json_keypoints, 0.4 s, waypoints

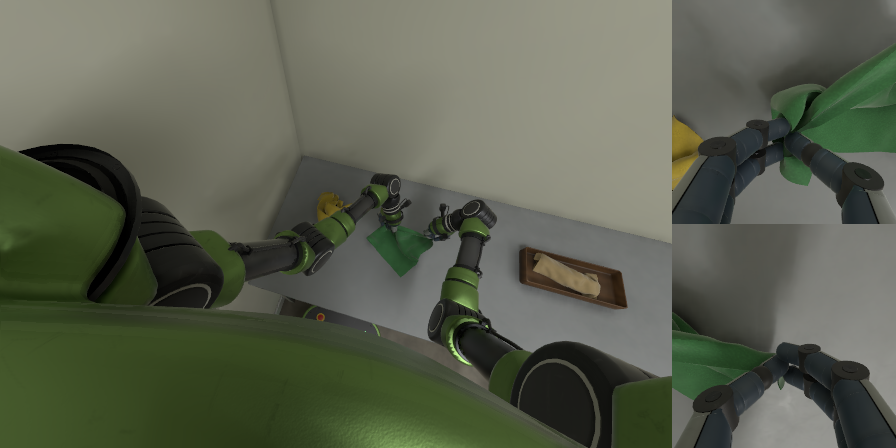R 537 -237 921, 13 -9 -99, 25 -96 12, 0, tips 0 -5 146, 12 3 146, -12 6 147. L 536 -50 913, 14 0 -99, -68 -73 -10, 0, tips 0 9 145, 12 -4 147, -12 -4 146. Base. Head 18 66. Camera 92 17 1804, 39 13 -91, 30 -95 0
{"right": {"points": [521.4, -226.3, 1040.0, 534.4, -227.1, 920.3, 539.5, -246.4, 922.6], "thumb": [0.0, -4.7, 145.7], "index": [11.5, 2.6, 146.0], "middle": [-11.5, 5.7, 146.9]}, "left": {"points": [519.4, -50.2, 1031.5, 529.5, -56.9, 911.7, 543.1, -42.3, 913.7], "thumb": [0.0, 9.1, 145.2], "index": [11.5, -3.9, 147.0], "middle": [-11.5, -4.3, 146.2]}, "base": [0.0, 0.0, 0.000], "head": [0.310, 1.145]}

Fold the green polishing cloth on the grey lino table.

{"right": {"points": [522.0, -226.2, 1039.8, 534.9, -226.7, 920.1, 540.1, -246.4, 922.5], "thumb": [0.0, 4.5, 141.4], "index": [11.5, -2.0, 144.1], "middle": [-11.5, -2.3, 143.4]}, "left": {"points": [519.2, -50.2, 1031.3, 529.5, -56.9, 911.6, 543.0, -42.3, 913.6], "thumb": [0.0, 0.5, 141.6], "index": [11.5, 3.6, 143.8], "middle": [-11.5, 1.6, 143.6]}, "base": [-0.1, -0.1, 0.000]}
